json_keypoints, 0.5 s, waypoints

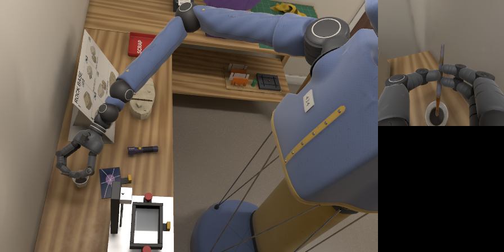R 895 -12 156, 49 77 -41, 84 -54 0, 1, tips 0 -13 158, 15 10 160, -15 10 160. Base. Camera 722 578 1290, -20 -58 -79, -98 9 18
{"arm": {"points": [836.1, -104.3, 205.6, 886.4, -6.6, 156.2, 904.3, -18.1, 156.2], "thumb": [0.0, -13.3, 158.4], "index": [15.2, 10.5, 159.9], "middle": [-15.2, 10.5, 159.9]}, "base": [0.0, 0.0, 0.000]}

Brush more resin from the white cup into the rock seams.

{"arm": {"points": [820.7, -122.2, 239.5, 870.8, -25.1, 188.8, 887.7, -35.9, 188.8], "thumb": [0.0, 4.7, 144.5], "index": [15.2, -5.6, 149.7], "middle": [-15.2, -2.2, 153.5]}, "base": [-0.1, -0.1, -0.001]}
